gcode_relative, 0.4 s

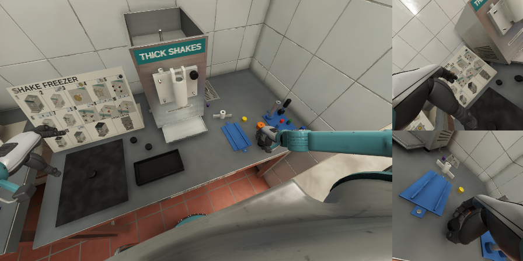R 356 -439 739, 0 0 -100, 97 -26 0, 37, tips 15 21 125, 24 73 125, 7 73 125. L 448 280 968, 31 -5 -95, -94 16 -31, 96, tips 15 12 123, 21 -106 124, 4 -106 125. Base. Camera 138 -25 1344, 53 -20 -82, -35 -94 0

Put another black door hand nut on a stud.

T1 G91 G1 X0.0 Y0.0 Z0.0 A0.0 B0.0 C0.0 S22.3
T1 M100 (thumb) -0.3 3.0 0.0
T1 M100 (index) -0.1 -5.2 0.0
T1 M100 (middle) 0.0 -5.2 0.0
